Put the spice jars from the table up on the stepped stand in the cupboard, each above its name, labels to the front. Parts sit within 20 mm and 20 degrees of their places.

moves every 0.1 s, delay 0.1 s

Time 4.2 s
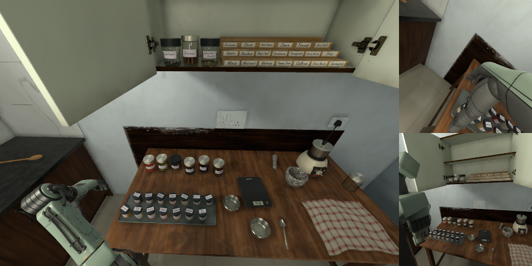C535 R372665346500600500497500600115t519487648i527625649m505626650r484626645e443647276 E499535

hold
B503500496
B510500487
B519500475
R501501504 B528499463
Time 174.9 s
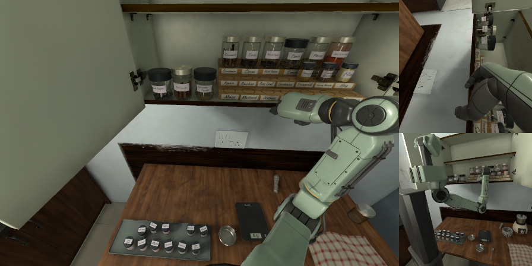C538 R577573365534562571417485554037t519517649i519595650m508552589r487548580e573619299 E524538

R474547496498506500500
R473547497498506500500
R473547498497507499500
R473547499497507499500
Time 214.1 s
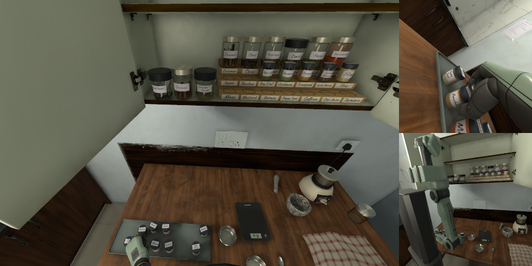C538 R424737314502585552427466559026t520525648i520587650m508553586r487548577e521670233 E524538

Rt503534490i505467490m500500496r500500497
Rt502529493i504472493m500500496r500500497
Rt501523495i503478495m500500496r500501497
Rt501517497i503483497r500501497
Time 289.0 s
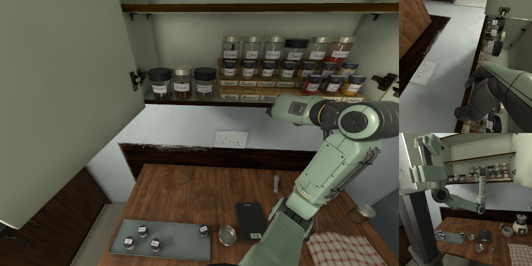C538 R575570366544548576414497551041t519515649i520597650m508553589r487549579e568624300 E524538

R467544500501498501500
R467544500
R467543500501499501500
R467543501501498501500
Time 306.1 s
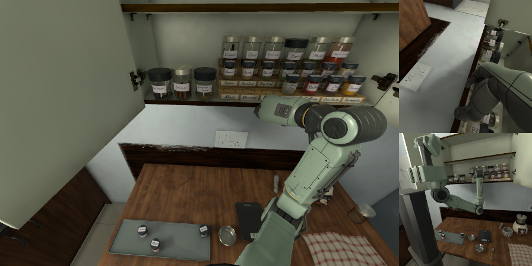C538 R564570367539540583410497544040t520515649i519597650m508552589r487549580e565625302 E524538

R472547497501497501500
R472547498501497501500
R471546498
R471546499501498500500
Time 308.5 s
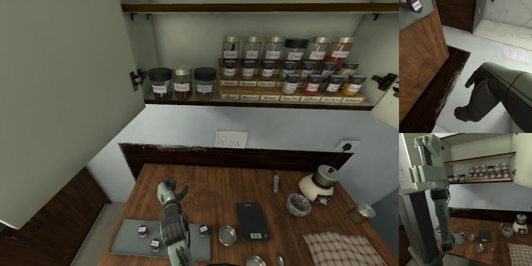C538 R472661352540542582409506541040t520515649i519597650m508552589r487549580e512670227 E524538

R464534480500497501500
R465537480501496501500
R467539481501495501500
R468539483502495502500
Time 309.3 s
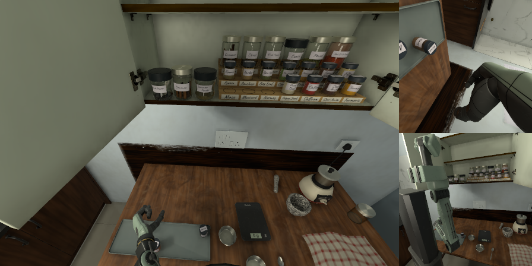C538 R441694336530538587405503531040t520515649i519597650m508552589r487549580e523669228 E524538

R469543488501496501500
R470543489502497501500
R472542490501497501500
R475538492501497501500
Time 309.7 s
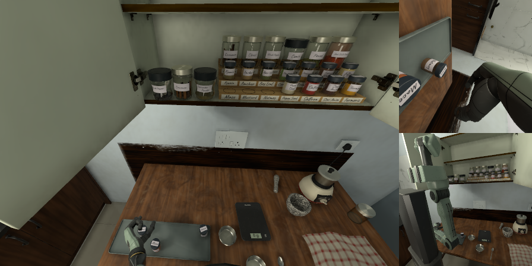C538 R428713331526536590404501527040t520515649i519597650m508552589r487549580e519670234 E524538

R479532494
R484524495500499501500
R491513497
hold
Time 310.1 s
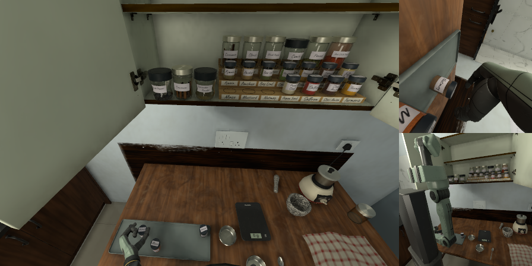C538 R419725328524534591403500525040t520515649i519597650m508552589r487549580e510671239 E524538

R500500500500499500500
hold
hold
R500505501
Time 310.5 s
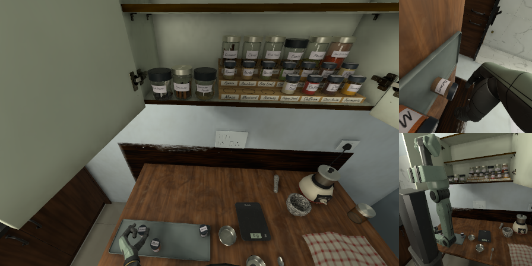C538 R419726328523534591403500524040t520515649i519597650m508552589r487549580e510671239 E524538

R500511501
R500515501
R501517500
R501515500
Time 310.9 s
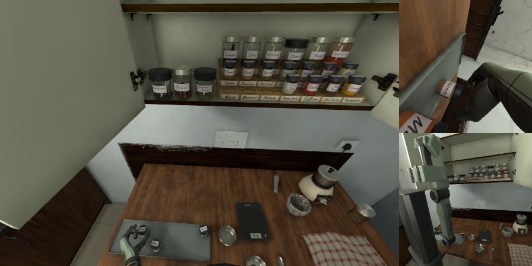C538 R419731329523534591403500525040t520515649i519597650m508552589r487549580e508671240 E524538

R500510500
R499505500
R500502500
hold
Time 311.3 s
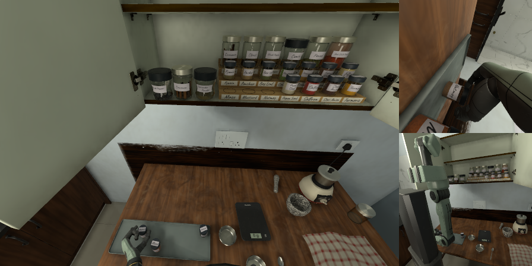C538 R419735329523534591403499524040t520515649i519597650m508552589r487549580e506671241 E524538

hold
Rt499502500i500498500
Rt499505500i500495500
Rt500509500i500492500
Rt500511500i500490500
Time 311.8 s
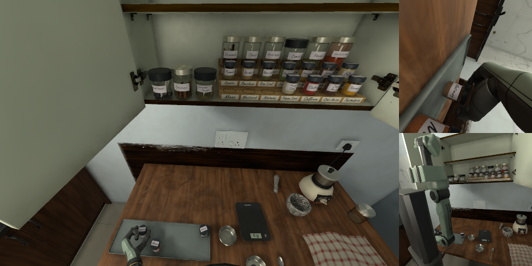C538 R419735329523534591403500524035t519518649i519594650m508552589r487549580e506671241 E524538

Rt501503500i501496500
Rt501515497i502484497m500500497r500500497
Rt503529492i505470491m500499496r500500496
Rt504539487i506461486
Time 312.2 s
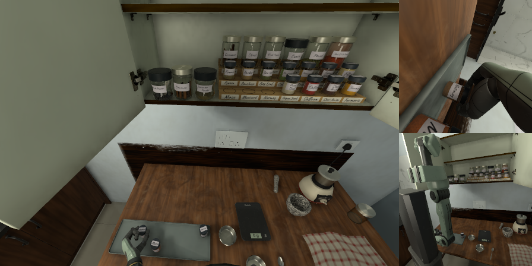C538 R419735329523534591403500524024t520526648i520587650m508552588r487549578e506671241 E524538

Rm500500496r500500497
Rt504539487i507461486m500500496r500500497
Rt503537488i506462487m500500496r500500497
Rt503534489i506465488m500500496r500501497
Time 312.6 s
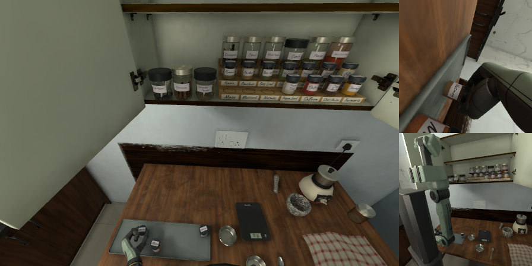C538 R419735329523534591403500524022t520527648i520586649m508552583r487549574e506671241 E524538

Rt502531491i505468491m500500496r500501497
R500499500t502526493i505473493m500500496r500501497
R500492500t502524494i504475494m500501497r500501497
R501482500t502522495i504476494r500501497
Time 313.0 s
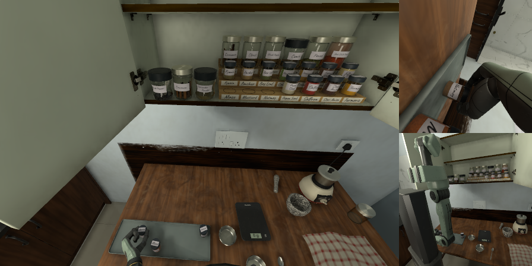C538 R419734329523534591403500524023t520527648i520586650m508552578r487550570e506671241 E524538

R504471502500501500500t501520495i502478494m500502499r500501498
R508464505i502478495m500502499r500501499
R515459509500501500500t501522495i503477495
R522455513500502500500t502525494i504474493
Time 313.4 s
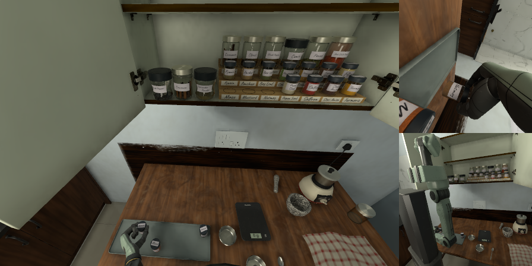C538 R422721330524535591403500525024t520527648i519586650m508554576r487551568e511671238 E524538

R526455515t502526494i504473493
R528457516501502500500t502525494i504475493
R529459518501503499500t502524494
R529459519501503499500t502523494i504476494
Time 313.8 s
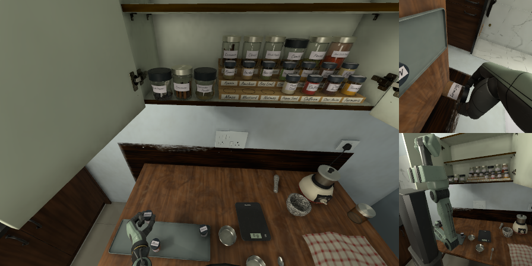C538 R433702337526535590404500528024t520526648i519586650m508554576r487551568e519670232 E524538

R530460519501503500500
R531461519500503500500
R531461520500503499500
R531461521500503499500
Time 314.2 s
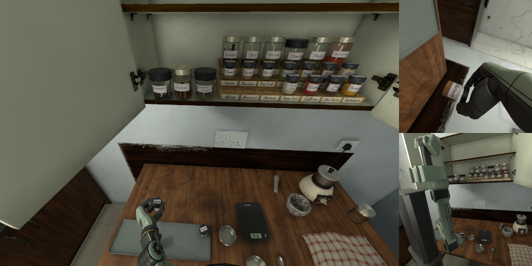C538 R447684345529536589405500531024t520526648i520586650m508554576r487551568e520669227 E524538

R532462521
R533463520500502499500
R534464518
R536465518
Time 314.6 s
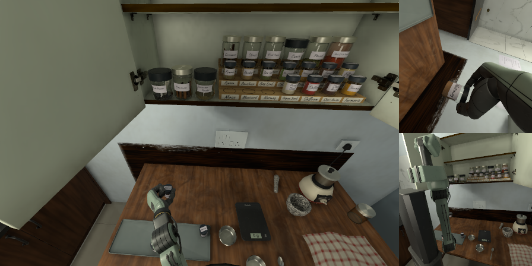C538 R461668354532536588406501534024t520526648i520586650m508554576r487551568e515670225 E524538

R538467516
R540469513500500500500
R540471511501499500500
R540472509501499500500
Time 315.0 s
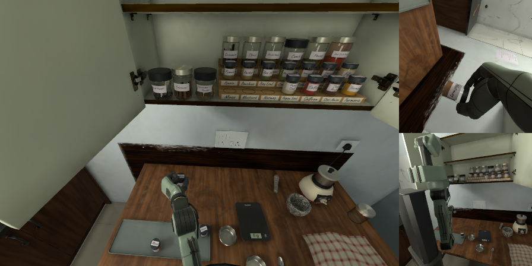C538 R478653361531536588406501533024t520526648i520586650m508554576r487551568e509671229 E524538

R540472509501499500500
R541472509501498500500
R542471508
R543470508500499501500
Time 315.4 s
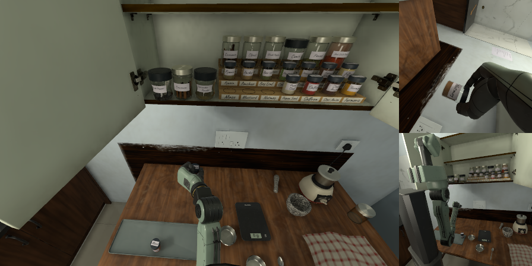C538 R496641364528534590404500530024t520526648i520586650m508554576r487551568e505671238 E524538

R542468507
R541466506500500500500
R539464505500500500500
R538462504
